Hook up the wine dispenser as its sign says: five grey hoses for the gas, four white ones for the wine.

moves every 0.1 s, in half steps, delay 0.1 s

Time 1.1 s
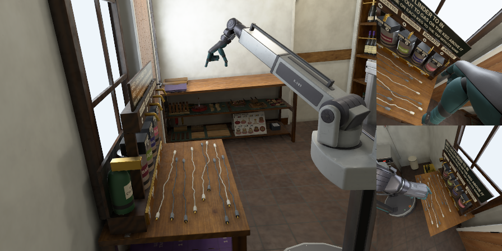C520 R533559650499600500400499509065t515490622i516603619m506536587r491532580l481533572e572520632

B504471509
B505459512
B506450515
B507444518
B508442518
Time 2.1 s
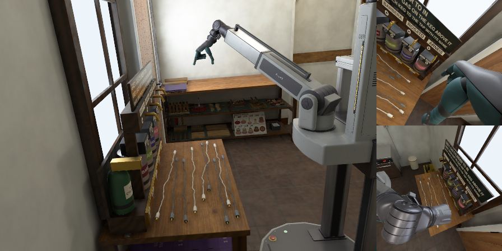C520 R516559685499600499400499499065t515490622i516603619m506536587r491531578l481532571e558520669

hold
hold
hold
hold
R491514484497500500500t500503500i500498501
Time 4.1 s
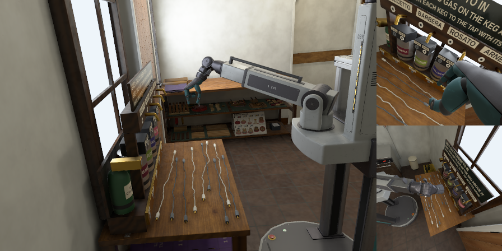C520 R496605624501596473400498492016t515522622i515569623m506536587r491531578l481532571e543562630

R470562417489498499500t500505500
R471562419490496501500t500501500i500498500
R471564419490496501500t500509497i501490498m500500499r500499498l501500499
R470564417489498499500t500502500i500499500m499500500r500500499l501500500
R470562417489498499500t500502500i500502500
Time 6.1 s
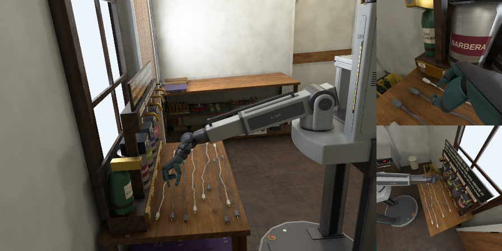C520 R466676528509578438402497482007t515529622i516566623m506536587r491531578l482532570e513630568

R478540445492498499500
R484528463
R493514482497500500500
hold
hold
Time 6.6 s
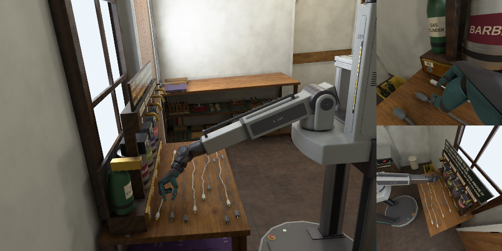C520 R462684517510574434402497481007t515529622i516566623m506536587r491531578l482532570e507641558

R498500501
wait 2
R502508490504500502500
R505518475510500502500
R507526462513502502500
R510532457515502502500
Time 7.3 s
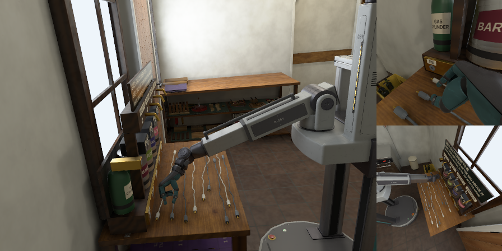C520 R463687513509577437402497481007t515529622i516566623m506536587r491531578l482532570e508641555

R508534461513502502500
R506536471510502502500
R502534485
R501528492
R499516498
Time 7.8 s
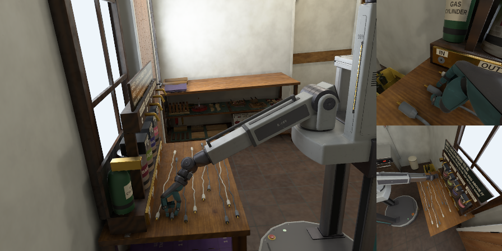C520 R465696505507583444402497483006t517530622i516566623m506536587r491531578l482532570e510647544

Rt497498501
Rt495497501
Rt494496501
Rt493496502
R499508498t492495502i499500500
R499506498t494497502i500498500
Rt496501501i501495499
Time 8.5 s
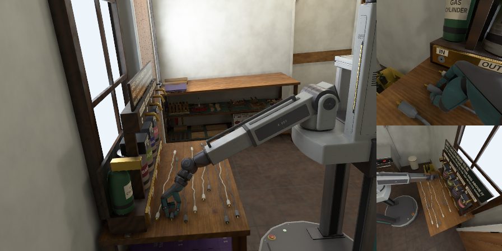C520 R465697505507583444402497483004t519531621i515566623m506536587r491531578l482532570e510648544

R500510500t497503500i501495499
hold
R499512498t496503500i499504500
Rt497504498i500501500m500500499l501500500
Rt496510496i501492498m500498496r500499496l501500497
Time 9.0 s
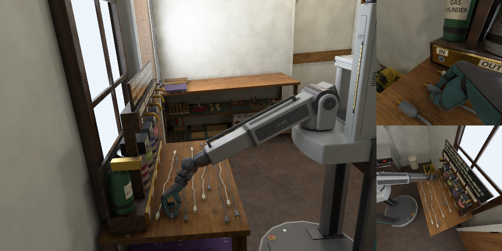C520 R465697506507583444402497483001t520533621i516562622m506536587r491531578l482532570e510648544

Rt497515494i502484496l502499496
Rm500498496r500499496
Rt498513495i502486496m500498496r500499496l502499496
Rt498513495m500498496r500499496l501499496
R499506498i502486496m500499496r500499496
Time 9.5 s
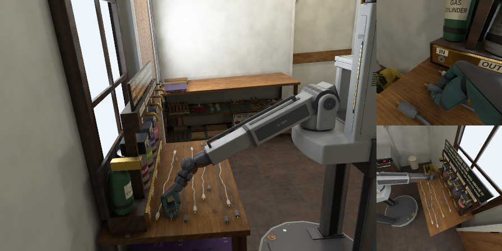C520 R465697505507583444402496483000t519536620i516561622m506533582r492530574l483531565e510648544

R499488498m500499496r500499496l501500496
R502466499i502485495m500499496r500499496
R502442499500508500500t500511497i502487497m500499496r500499496l501500497
R502432499500518500500t500505499i501493499m501499496r500499496l501500497
R505446496502526499500t501503499i501496499m500499496r500500496l500500498
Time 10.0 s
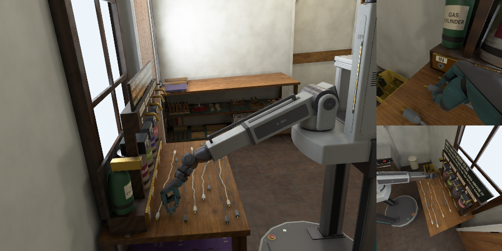C520 R465688505504583444401497487000t516536621i516562622m507532576r492529568l483530560e512641543

R506464495502534499500t501506498i501493498m500500497r500500496
R506472495502538499500t501509497i501492498m500500497l500501499
R505474493502538499500t501511496i501490497m500501498r500500497
R505476493502536499500t502513496i502488497m500501498
R505478493502536499500t502514495i502486496
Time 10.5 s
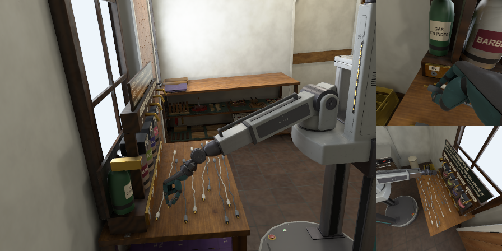C520 R466678503488584447402498520000t517535621i516561622m507532571r492528565l483531557e522631534

R505480493502538499500t502515494i502485495
R503484495502538499500t502515494i503483495
R503492495500538500500
R503498495500540500500
R503502495502540499500
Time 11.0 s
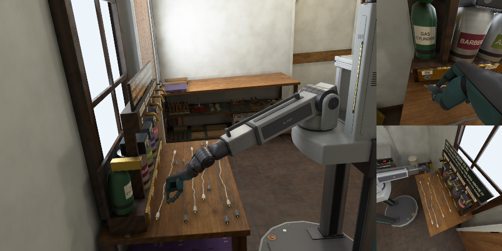C520 R467674501471585455415499552000t517536621i516561622m507533570r492528564l483531556e529626521

R502506493502538499500
R503510492502538499500
R503516492500538497500
R503524492500538497500t503513495i502485496
R502528493500536497500t502511496i501487497m500500499
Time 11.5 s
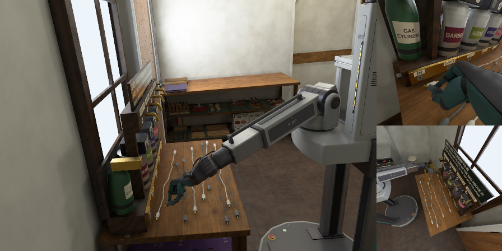C520 R468677499459586469439499579000t517536621i517561622m507533570r492528564l483531556e530628507

R502528493499536498500t503513495i502485496
R503530492499538498500t502512496i501488497
R501530492500538497500t502514494i502487496
R493528492500534497500t502517493i502485495
R475522495500526497500
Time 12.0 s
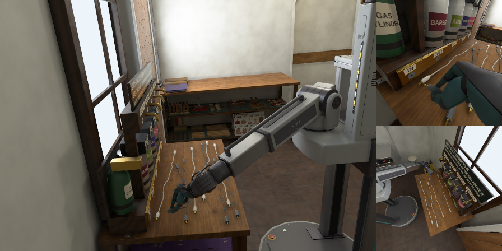C520 R468685497452586485470500596000t519536621i516561622m507533570r492528564l483531556e525635492

R458514497500516497500t501516495
R452506500500508500500t500510498i501490498
R457500500500502500500t500507499i501491498
R474498501
hold
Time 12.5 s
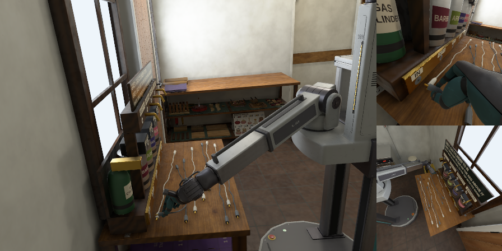C520 R458688496451587491481500598000t518535622i516561622m507533570r492528564l483531556e512638486

Rt501510497i501492498
hold
R498500501
R493500501500502503500
R487502501500506506500
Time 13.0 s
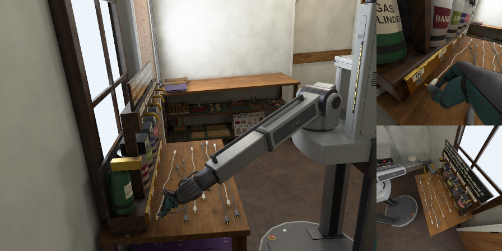C520 R457688496451587491481500598000t518536623i516562622m507533570r492528564l483531556e511638486

R487502501500506506500
R487500501498506504500
R493500501500504503500
hold
R498500501
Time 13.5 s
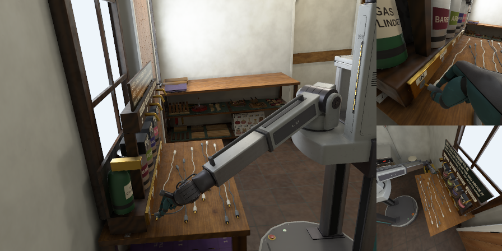C520 R455688496447584493486499599000t518536623i516562622m507533570r492528564l483531556e509639485

hold
hold
hold
R494500500
R489500499
R487500501
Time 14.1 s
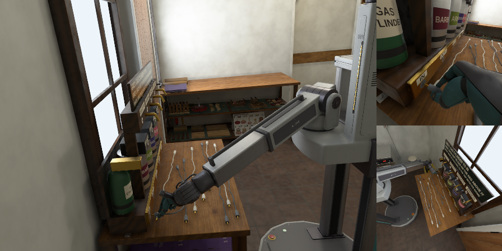C520 R454688496447584493486499599000t518536623i516562622m507533570r492528564l483531556e508640484

R491500502
R496500501
Rt503510496i501490498
Rt503512495i501488497
Rt503514494i502486496
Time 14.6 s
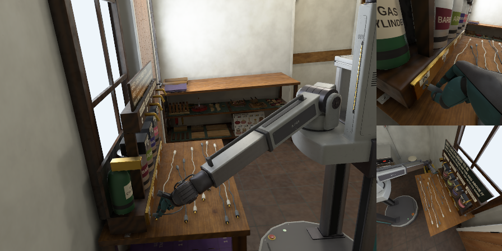C520 R453688496447584493486499599000t518536622i516562622m507533570r492528564l483531556e507640484

Rt503515494i502484496
Rt504522490i504477492m500500501r500501499l501500501
R497498503t505532482i507467485
Rt505533481i507466484
Rt505534481
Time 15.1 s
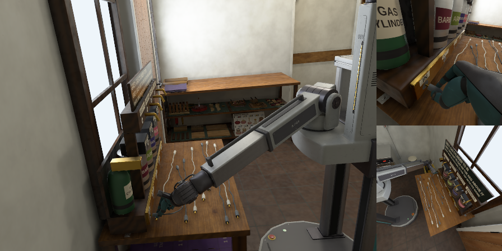C520 R453688496447584493486499599000t519537622i516560622m507533570r492529564l483531557e507640484

R497500500
Rm500500499
R493500501
R490500501
R486502499
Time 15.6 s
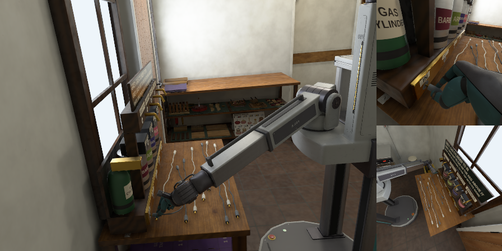C520 R452688496447585493486499599000t519537622i516560622m507533570r492529564l483531557e506640484

R482502497
R480502496
R482502495
R478504493
R472504490t503534480i507466484
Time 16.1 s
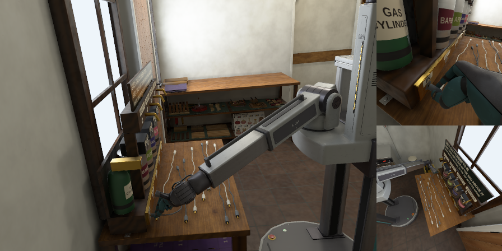C520 R451688495447585493486499599000t518538622i516561622m507533570r492529564l483531557e504640483

R475506490
Rt500526484i506467485
Rt502523487i506470487
Rt501518491i504476491m500500501
Rt501513494i503482494m500500503r499500500l501500503
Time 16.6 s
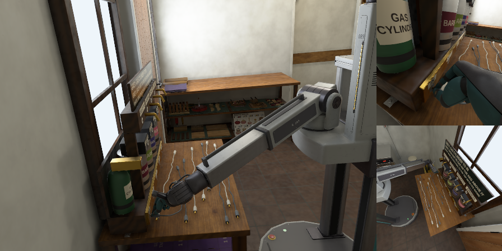C520 R448687495447584494487499599000t517544620i517560622m507533570r492529564l483531557e502639482

R490514495t500507497i501490497m500500502l500500502
R493510498t500501500i500498500m500500499r500500499l500500499
R497508500t500499500i500499500r500500499l500500499
R500504503500500500500t500499500i500499500
R501502504t500498500i500499500
R503502503t500498500i500501500
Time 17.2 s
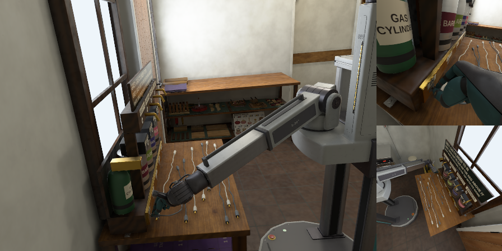C520 R448687495447584494486498599000t517543620i516561622m507533570r492529565l483531557e502639482

Rt500495500i500505501
Rt499485501i499511501m500500506r500501504l500501504
Rt498482501i499513500m500500509r499501506l500500506
Rt498488501i499508500m500502509l500501510
Rt499495501i500501500m500501505l500500506
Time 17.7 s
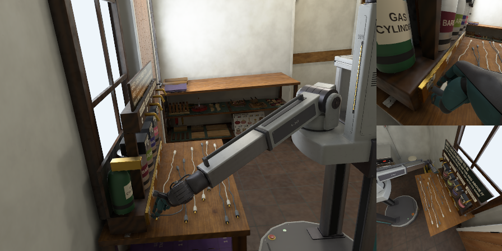C520 R449687495447584494486499599009t516528621i515572623m507533576r492530569l482531561e503639483

Rt500500501i500497500m500501503r500501503
R504502502498502501500i500496500m500501503r500501503l500500505
R513506502498502504500r500501503
R520508501498502507500m499501503r500501503
R523508502498502510500m499502505r500500502l500501502
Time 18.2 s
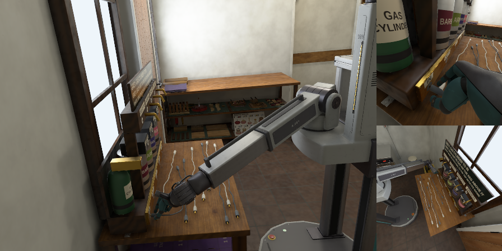C520 R451688495445583494487499599011t515526622i515569623m507535582r491531575l482531568e505640483

R523510502497504508500r500500502l500501502
R521512503498504507500
R517510504500502506500
Rm500500501
R501500502
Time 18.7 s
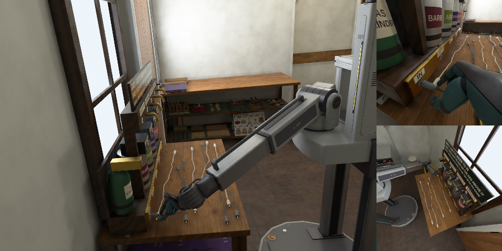C520 R456690495439579494490500599011t515526622i515569623m506536586r492531578l482532570e512644483

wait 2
R500500500
Rt500502500i500497500
Rt500505500i501493499
hold
R498500501t500504500
Rt500504500i500501500
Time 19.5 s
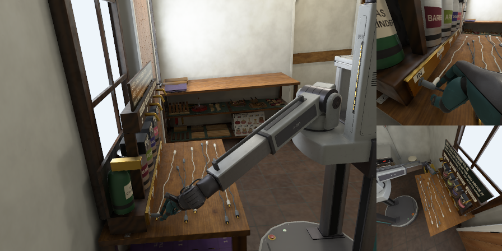C520 R456690495439579494490500599005t515530622i516563622m506536587r492531578l482532570e513644483

Rt500504500
Rt500504500
Rt500504500
Rt500504500i500501500
Rt499504500i499506501
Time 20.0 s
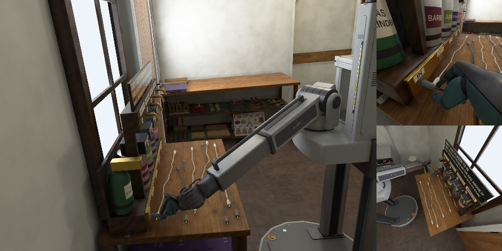C520 R456690495439579494490500599000t515535622i516564622m506536587r492531578l482532570e512644483

Rt499504500
Rt499504500
Rt500504500
Rt500505500
Rt500503498i500494499m500500499
Rt501505498i501491499m500498496r500499497l501500498
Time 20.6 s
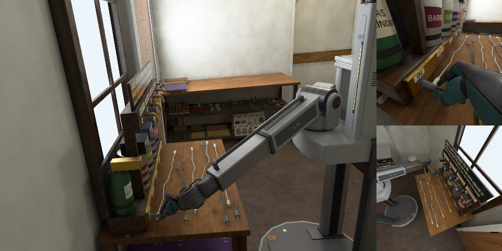C520 R456690495439579494490500599000t515540623i515570623m506537587r492531578l482532570e512644483

Rt500503499i501495499m500499499r499500500l501501501
hold
Rt499502500i500498500r500500501
Ri500496499l500500501
Ri501495499
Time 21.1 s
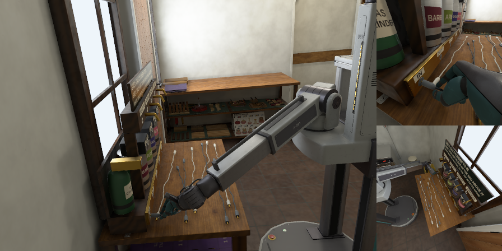C520 R456690495439579494490500599000t515541622i516563622m506537586r491532578l482532570e512644483

hold
Rt500504498i500499500r500500499l501500500
Rt501509496i501495499m500498497r500499496l501500498
Rt502516493i502487497m501498496l502499496
Rt501514494i502488497m501498496r500499496
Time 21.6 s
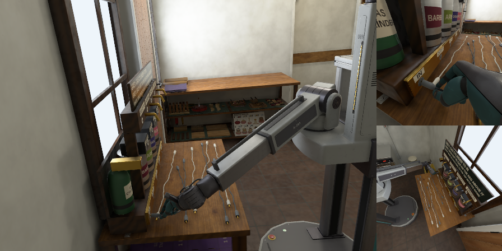C520 R456690495439579494490500599000t516542622i516559622m506536586r491531577l482532569e512644483

Rm501498496r500499496l502499496
Rt501515494i502489496m500498496r500499496l502499496
Rm500498496r500499496
Rm500498496r500499496l501499496
R498500501m500498496r500499496
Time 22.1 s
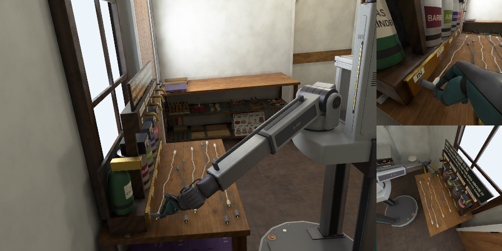C520 R456690495439579494490500599000t516544621i517558621m506536582r492529572l484530563e513644483

Rm500499496r500499496l500500497
R494498502m500499496r500499496
R491496502m500499496r500499496l500501498
R486496502t501516493i502484495m501499496r500500496
R480500501t502519491i502481494m501499496l500501499
R476502500498500501500t503522489i503478492m501499496r500500497l501501499
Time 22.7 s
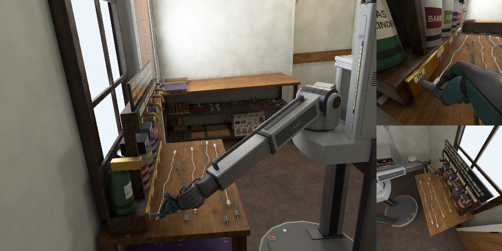C520 R456690495439579494490500599000t515544621i517559622m506536579r492528566l483530558e512643483

R473502500t505524488i505476491m500499496r500500497
R474500501t506527486i505473489m500499496
R477500498t507527485i505472488r500501498
Rt507527485
hold
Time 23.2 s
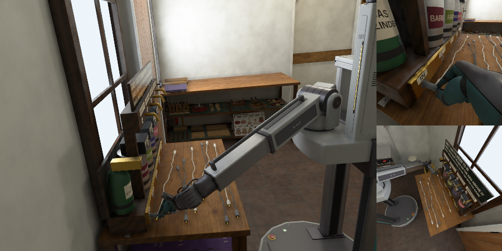C520 R454690495439579494491500600000t512546620i516559622m506537577r492529564l483531556e510644483

hold
R489502499t506516492i503481493m501499500r499500502l501500503
R494502502t504495499i500498499m500499506r499501507l500500505
R497502503500500500500t503480501i499510501m500500506r499502512l500500511
R501502504t503478502i499513502m500500509l499501511
Rt502480502i499514502r500502506
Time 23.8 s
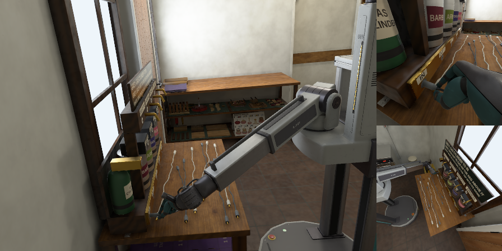C520 R454690495439579494491500600000t514536621i516563622m506536582r492530573l483531564e510644483

R503500503t501492501i500506501r500501503l499501505
R505500503t500499500i500501500
R507500502i500498500
hold
hold
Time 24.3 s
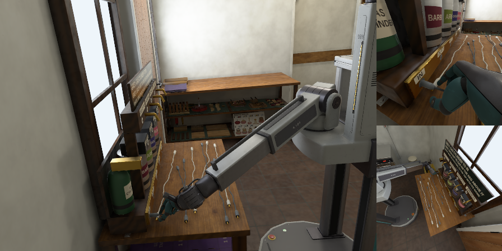C520 R455690496439579494491500600015t515524622i515571623m506536587r492531578l482532570e511644483

hold
R518488503
R539476505
R555468518500504500500
R559468534500510500500
R544478563500520500500
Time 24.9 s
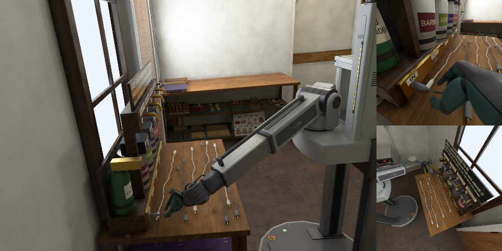C520 R463686497439579495492500600014t515524622i515571623m506536587r492531578l482532570e519640485

R525490590502530499500
R512498601502534499500
R506502604500534500500
R504504605502534499500
R504502605502534499500
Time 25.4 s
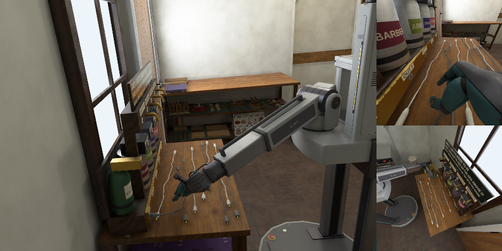C520 R470683521439579511517500598014t515524622i515571623m506536587r492531578l482532570e520637498

R504502605502534499500
R503502606502536499500
R501504605502536499500
R501502605503534500500
R503502604503534500500
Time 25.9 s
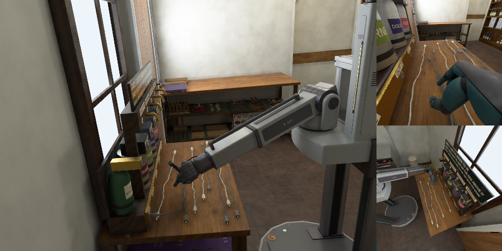C520 R472683551447579530549499587014t515524622i515571623m506536587r492531578l482532570e510637517

R503502604502534499500t500501500i500496500
R503502606502534499500t500505500
R503502604502534499500t501507499i501490499m500500499r500500499
R503502598502532499500t500501500i500498500m500500499
R503502588502528499500t500501500m500499500
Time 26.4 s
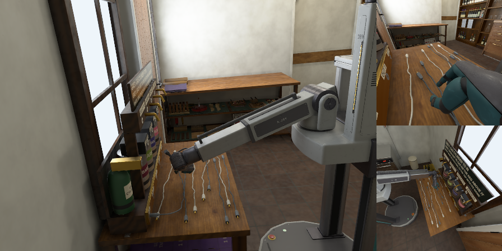C520 R473684580460579547574497567008t515528622i516566623m506536587r492531578l482532570e498638539

R501500568500522500500m500500501
R500500548500516500500
R500500527
R499500508
hold
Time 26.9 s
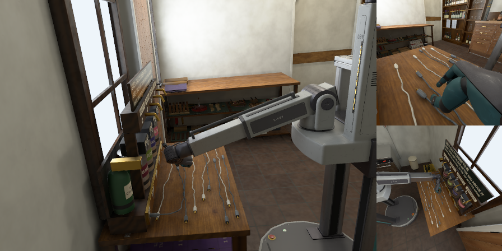C520 R474684597470579553585497553007t515529622i515566623m506536587r492532578l482532570e491639554

hold
R494508511499502498500
R487518525497502497500
R481526536495502497500
R479532542493502498500
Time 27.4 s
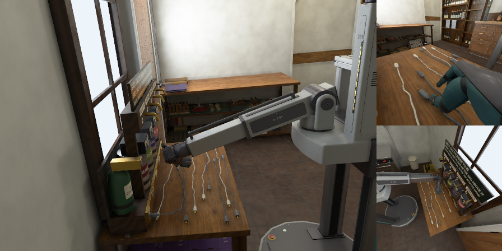C520 R472687600471580552585496552007t515529622i515566623m506536587r492532578l482532570e489640557

R480536538495500497500
R485538529495500497500
R490534516
R497526508500500500500
R498516504
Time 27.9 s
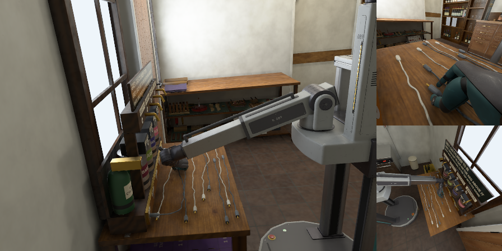C520 R468696608474583549586497551007t515529622i515566623m506536587r492532578l482532570e483648565

hold
Rt498499501
Rt497499501
Rt497500501i500498500
Rt498503500i501495499
R500508503t498504500
R500510503
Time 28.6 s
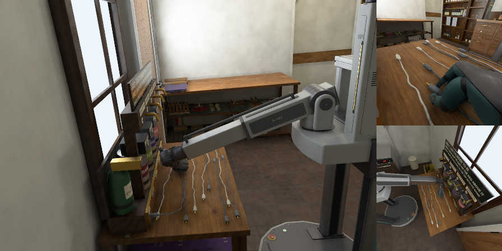C520 R468697608473583549586497552005t517530622i516564622m506536587r492532578l482532570e483649565

R500510503t497504500i499504501
Rt497503499i500502500m500500499
Rt497508497i501493498m500498496r500499496l501500497
Rt498515494i502484496l502499496
R500508503t498516493m500498496r500499496
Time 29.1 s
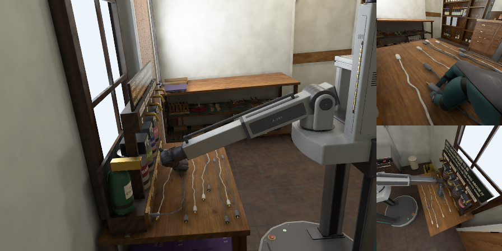C520 R468697608473583549586497552001t519534621i516563622m506536586r492531577l482532570e483649565

Rm500498496r500499496l502499496
Rt499516494i502487496m500498496r500499496l501499496
R500504503m500499496r500499496
R500486503t499515494m500499496r500499496l501500496
R500462500i502486496m501499496r500499496
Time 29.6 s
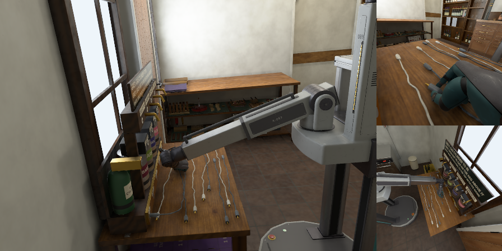C520 R468697608473583550586497552000t519536620i516561622m506533580r492530572l483530563e483649565

R500440484500494500500t500508497i502491498m501499496r500499496l501500497
R501428465500488500500t500503499i500496499m500499496r500499496l500500497
R503434439499480498500m500499496r500499496
R501444416499474498500t501504499m500500496r500500496
R502448408497472500500t502506498i501494499l500501499
